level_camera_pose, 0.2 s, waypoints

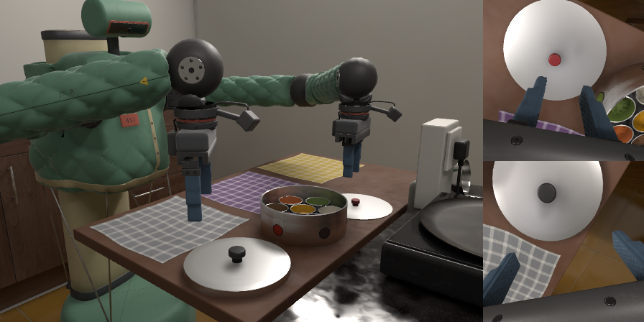R -71 232 627, 0 100 0, -5 0 -100, 110. L 250 269 906, 0 100 0, -53 0 -85, 40. Base. Camera 1146, 0 26 97, 100 2 0
R482558407500600500495500400110 L562567477500600500447500415040 B500500500

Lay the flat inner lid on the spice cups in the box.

L567574479500600500446500416040
